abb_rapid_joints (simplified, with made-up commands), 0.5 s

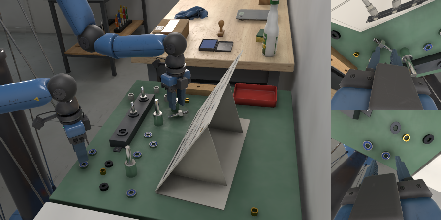R joints -17 -24 121 0 -97 -23, 277 -152 56, 0 1 -100, 65 -76 -1, 50. L joints -9 14 84 -1 -99 -29, 510 146 65, -3 1 -100, -62 -78 1, 30. Torso joints 762. Base. Camera 743 -810 669, -23 81 -54, 97 24 -7
T_ROB_R: MoveAbsJ [-17.4,-24.0,120.6,0.4,-96.6,-23.0], v10, fine, tool0;
T_ROB_R: g_MoveTo 49.6;
T_ROB_L: MoveAbsJ [-9.5,13.8,84.0,-0.6,-99.5,-29.3], v10, fine, tool0;
T_ROB_L: g_MoveTo 30.0;
Set_torso [761.5];
Set_base [0.0,0.0,0.0];

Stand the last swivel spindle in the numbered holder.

T_ROB_L: MoveAbsJ [-7.8,12.9,84.8,-0.1,-98.1,-50.6], v30, fine, tool0;
T_ROB_L: g_MoveTo 84.2;
Set_base [-0.1,0.0,0.0];
